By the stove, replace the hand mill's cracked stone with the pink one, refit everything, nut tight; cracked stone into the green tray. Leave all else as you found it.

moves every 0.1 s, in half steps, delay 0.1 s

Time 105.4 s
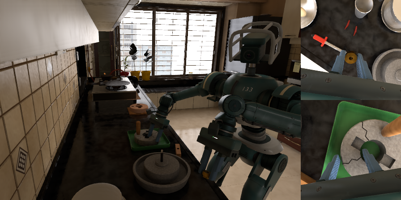C517 R504633502469593480437495577056e533599585 L541597374469592477439499579027e630566379

R475424520497520501500
R454420536495530502500
R443426548492534502500
R439434551492532502500
R450448543495526502500
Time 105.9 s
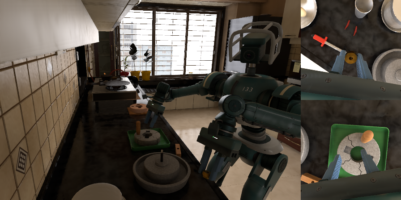C517 R494612510463591483455498589048e530591587 L541597374469592477439499579027e630566379

R465462529497520501500
R483482514
hold
R500500500
hold
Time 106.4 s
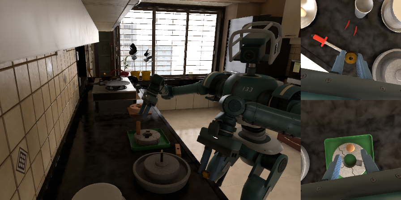C517 R488606515461591486466500594048e530588587 L541597374469592477439499579027e630566379

R498504499
R493518496
R486534492
R480548491
R475554491
R477554492
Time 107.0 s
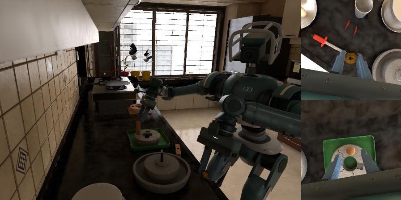C517 R485612514461591486466500594048e530591587 L541597374469592477439499579027e630566379

R480546491
R485534494
R490524497
R496512500
hold
